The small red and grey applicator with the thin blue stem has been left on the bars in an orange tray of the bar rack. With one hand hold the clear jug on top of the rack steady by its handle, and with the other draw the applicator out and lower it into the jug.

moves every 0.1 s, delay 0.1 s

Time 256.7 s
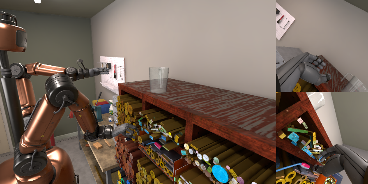C514 R496598427582557506557419485018t513524604i520555605m505555605r491534555e431530386 L448524510597495477477500403026t513480605i518441605m503441605r490441602e321525486

R501511506483501500500t501508498i500496499m500496499r500500498 L546507502
R501512506482501501500t499497501i500501500m500501500r500500501 L548507501
R501512506482501501500m500501501 L547506501
R500511507482501500500 L546505501
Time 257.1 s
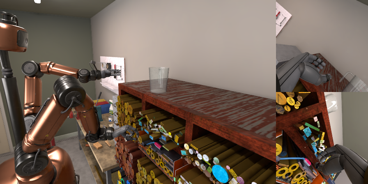C514 R497603429581557490558418505011t513529603i520552605m505553604r492534555e435532391 L467527510597495477477500403026t513480605i518441605m503441605r490441602e339522488

R501512508482501500500 L546505501
R503512508482501501500 L546506502
R505512509482501501500t500499500 L547507502
R506513510482500500500 L547507501
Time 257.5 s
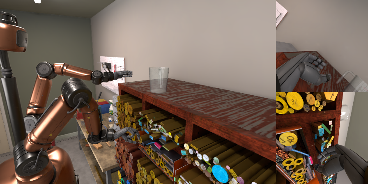C514 R498608432581553474559423526016t512525604i520554605m505554606r492534556e439535399 L488530511597495477477500403026t513480605i518441605m503441605r490441602e360524489

R506512511482500500500 L547506501
R508510511482501501500 L547506500
R509508511483501501500 L545505499499500499500
R508506510485501500500 L538504497
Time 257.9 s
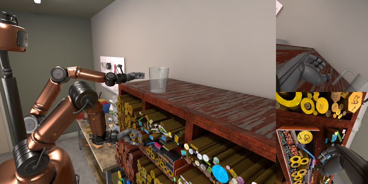C514 R501613436580544460560433545017t512525604i520554605m505554606r492534556e442540407 L508533511597495477477500403026t513480605i518441605m503441605r490441602e381531488

R507504509488501500500 L530502495
R505502507491500500500 L522501495
R503501504494500500500 L515500496
R501500502497500500500 L507499497
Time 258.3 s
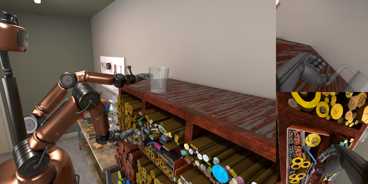C514 R505615439580537452560442555017t512525604i520554605m505554606r492534556e443543412 L521534509597494477477500403026t513480605i518441605m503441605r490441602e395538484

hold
hold
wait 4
L499500501
hold
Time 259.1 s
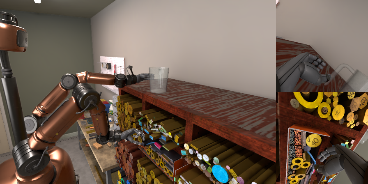C514 R505615440580536452560443556017t512525604i520554605m505554606r492534556e443543413 L522533509597494477477500403026t513480605i518441605m503441605r490441602e397540483

hold
hold
R503501502499498500500 L504499499
R507502504499497500500 L509499498
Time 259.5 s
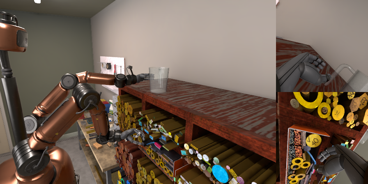C514 R505615440580536452560443556017t512525604i520554605m505554606r492534556e443543413 L522534509597494477477500403026t513480605i518441605m503441605r490441602e397540483

R512503504499496500500 L515499496500500501500
R515504504499495500500 L518500495
R516506502498496500500 L518499495
R514507501498497500500 L517499496
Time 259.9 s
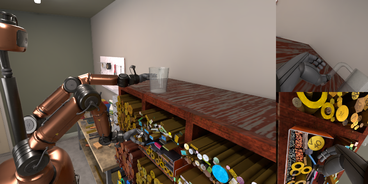C514 R509616442582535456557444560017t512525604i520554605m505554606r492534556e444544413 L528533508597495477477500403026t513480605i518441605m503441605r490441602e403545480

R511506501499498499500 L513499496
R508504500 L509500498
R506503500499499500500 L507499499
R504502500 L505499499
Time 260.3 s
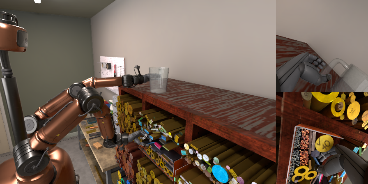C514 R515619442584534458554445563017t512525604i520554605m505554606r492534556e446547413 L534533506597495477477500403026t513480605i518441605m503441605r490441602e410553479

R502501499
hold
hold
hold
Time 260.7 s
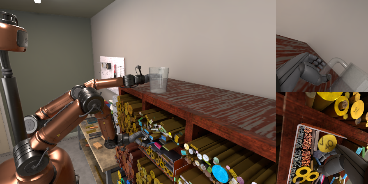C514 R516619442584534458554445564016t512525604i520554605m505554606r492534556e447548413 L535533506597495477477500403026t513480605i518441605m503441605r490441602e412556479

hold
L500499499
L500499498
hold
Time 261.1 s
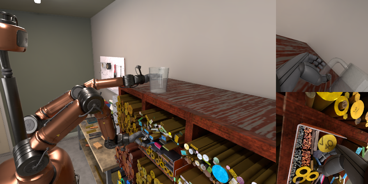C514 R516619442584534458554445564016t512525604i520554605m505554606r492534556e447548413 L535533506597495477477500403026t513480605i518441605m503441605r490441602e412556479

hold
hold
Rt500499501 Lt500495500i500504500m500505500r500505500
hold
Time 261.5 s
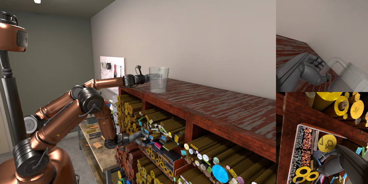C514 R516619442584534458554445564016t513525604i520554605m505554606r492534556e447548413 L535533506597495477477500403026t513480605i518441605m503441605r490441602e412556479

R499499499 Lt500495500i500505500m500505500r500505500
Lt500495500i500505500m500506500r500506500
Rt500499500 Lt500495500i500505500m500505500r500505500
Lt500495500i500505500m500506500r500506500
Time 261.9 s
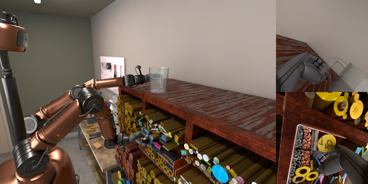C514 R516619442584534458554445564016t513525605i520554605m505554606r492534556e447547413 L535533506597495477477500403015t513475605i518447605m503447606r490447602e412556479

Lt500495500i500505500m500506500r500506500
Lt500495500i500505500m500506500r500506500
Rt500498500 Lt500499500i500505500m500501500r500506500
Lt500499499i500506500m500500499r500500499
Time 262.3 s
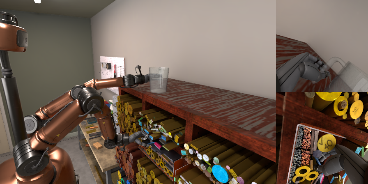C514 R516619442584534458554445564016t513525605i520554605m505554606r492534556e447547413 L535533506597495477477500403006t513471605i518452606m503453606r489453603e412556479

Lt500493498i500502499m500503498r500502499
Rt499498500 Lt501487496i500503498m500504498r500503499
Lt501484495i499505496m500505498r500502499
Lt501484495r501503499
